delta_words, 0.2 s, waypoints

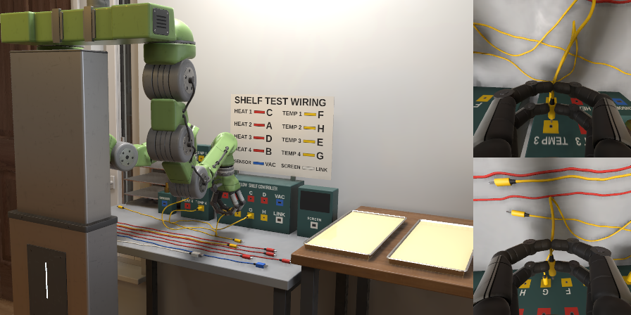R -25 471 1825, 6 99 10, -86 0 51, 0, tips 19 -7 131, 18 6 130, -18 10 129, -18 -11 129. L -164 449 1982, 6 99 11, -88 0 47, 0, tips 18 8 131, 18 -6 131, -18 -10 130, -18 11 130. Base. Camera 1351, 0 14 99, 100 -1 0

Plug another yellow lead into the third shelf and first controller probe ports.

R near 1 cw 1t500509494i500486491m500488493r500513493 L right 6 up 2 away 13 tipaway 0t500489493i500516489m500514492r500486492 B500500500
